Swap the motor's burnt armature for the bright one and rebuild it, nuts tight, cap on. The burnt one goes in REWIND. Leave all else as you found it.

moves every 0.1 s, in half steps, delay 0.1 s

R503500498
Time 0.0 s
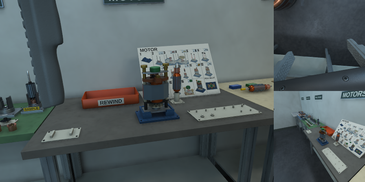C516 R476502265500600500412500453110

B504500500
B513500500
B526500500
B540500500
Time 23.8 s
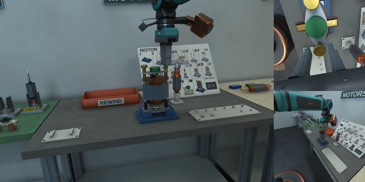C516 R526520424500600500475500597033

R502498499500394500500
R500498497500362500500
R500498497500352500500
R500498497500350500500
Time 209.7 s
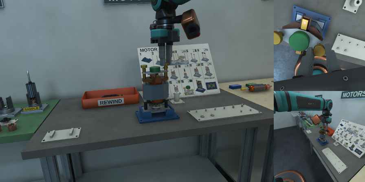C516 R526520424500600500578500563024

hold
hold
R502498499500454500510
R502498499500406500500
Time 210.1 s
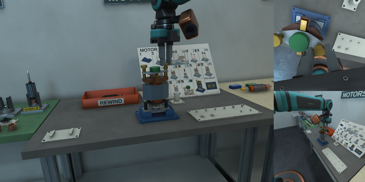C516 R526520424500600500580500560024

R500498497500368500500
R500498497500354500500
R500498497500352500500
R499498498502352499500
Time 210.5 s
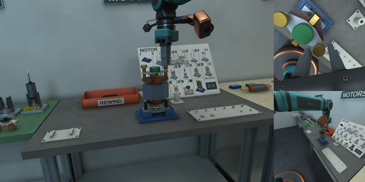C516 R526520424500600500533500595034

R499498498502352499500
R499496498502350499500
R500496497500350500500
R502496499501350502500
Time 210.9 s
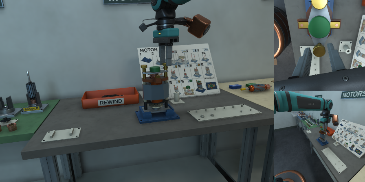C516 R526521424500600500452500588034

R502498499501352502500
R502498499501352502500
R500498497501352502500
R500498497500352500500
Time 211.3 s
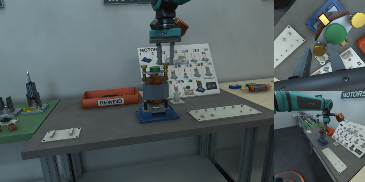C516 R526520424500600500403500523034

R500498497501352502500
R500498497501350502500
R502498499501350502500
R502496499500350500500
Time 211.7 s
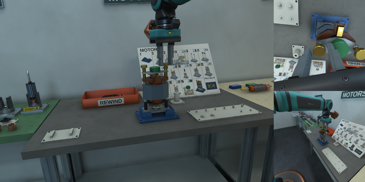C516 R526521424500600500418500443034

R502498499500352500500
R500498497500352500500
R500498497500352500500
R500496497500352500500
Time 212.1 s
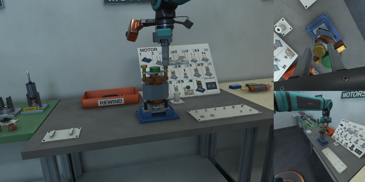C516 R526520424500600500477500403034

R502498499500352500500
R502498499498366501479
R502498499498444501500
R500498497498534501500
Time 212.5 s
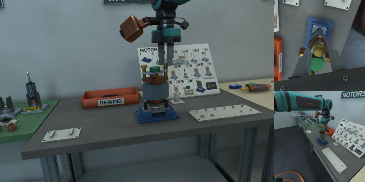C516 R526520424500600501564501423030

R500498497500606500500
R500498497500638500500
R500498497500648500500
R500498497500650500500
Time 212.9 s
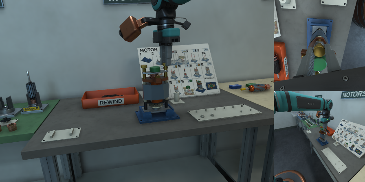C516 R526520424500600500536500407023

R500498497500648500500
R499498498500648500500
R500498500500648500500
R500498500500650500500
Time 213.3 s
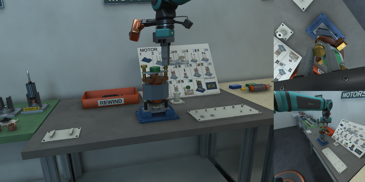C516 R526520424500600500464500407023

R500498500500650500500
R502498499500650500500
R502498499500648500500
R502498499500648500500
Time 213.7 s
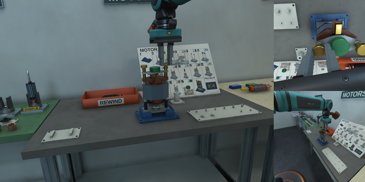C516 R526521424500600500407500464023

R502498499500648500500
R502498499500650500500
R502498499500650500500
R502498499500650500500
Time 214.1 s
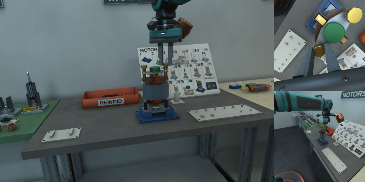C516 R526521424500600500416500554023

R502498499500648500500
R502498499500648500500
R502498499500648500500
R502498499500650500500
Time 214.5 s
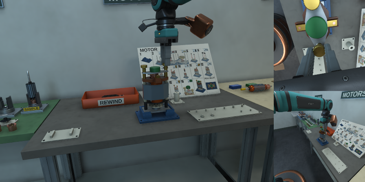C516 R526521424500600500484500599023

R502498499500650500500
R502498499500642500500
R502498499500602500500
R500498497500556500500
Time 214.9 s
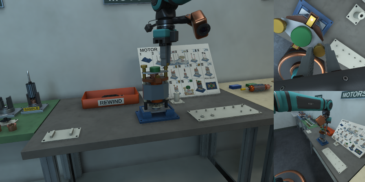C516 R526521424500600500562500578023

hold
R500498497500506500500
hold
hold
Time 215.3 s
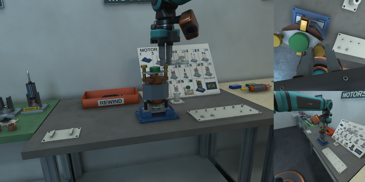C516 R526521424500600500579500561023

hold
R500498497500454500510
R500498497500406500500
R502498499500368500500
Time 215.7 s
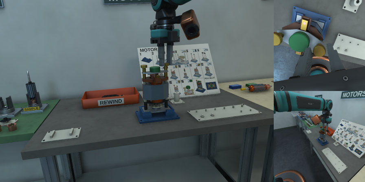C516 R526521424500600500573500568033

R502498499500354500500
R502498499502352499500
R500498497502352499500
R500496497502352499500
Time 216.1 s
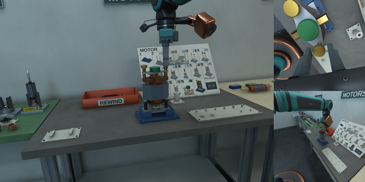C516 R526521424499600500512500599033

R500496497502352499500
R500498497502350499500
R500498497500350500500
R500498497500350500500
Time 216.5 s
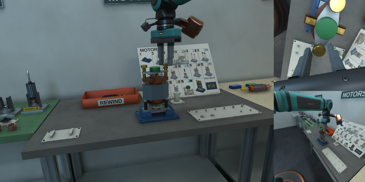C516 R526521424500600500427500568033

R502498499501352502500
R502498499501352502500
R502496499501352502500
R500496497500352500500
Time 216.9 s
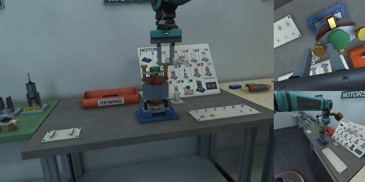C516 R526521424500600500400500492033

R499498498500350500500
R500498497501350502500
R502498499501350502500
R502498499501352502500
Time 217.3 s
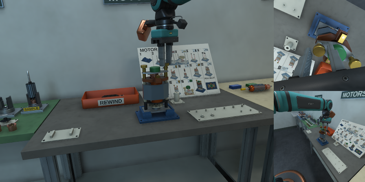C516 R526521424500600500440500420033

R502498499500352500500
R502498499500352500500
R500498497499352498500
R500496497500352500500
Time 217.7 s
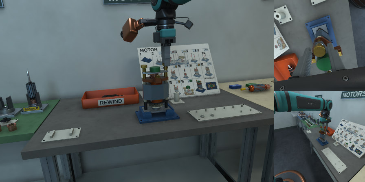C516 R526521424500600501518501402033

R499498498499366498479
R502498499498444501500
R502498499498534501500
R502498499498606501500
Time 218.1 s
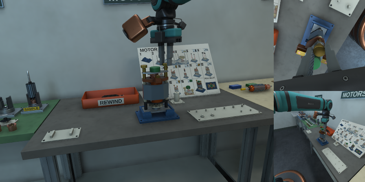C516 R526521424500600501571501429023

R502498499500638500500
R502498499500648500500
R500498497500650500500
R500498497500648500500
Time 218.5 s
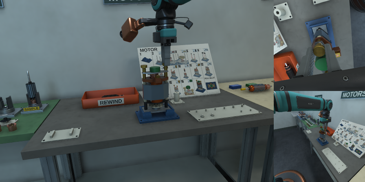C516 R526521424500600500505500400023

R500498497500648500500
R502498499500648500500
R502498499500650500500
R502498499500650500500
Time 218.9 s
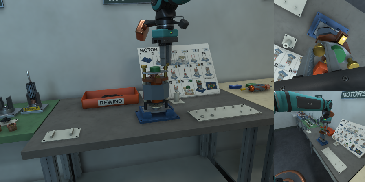C516 R526521424500600500429500429023

R502498499500650500500
R500498497500648500500
R500498497500648500500
R500498497501648502500
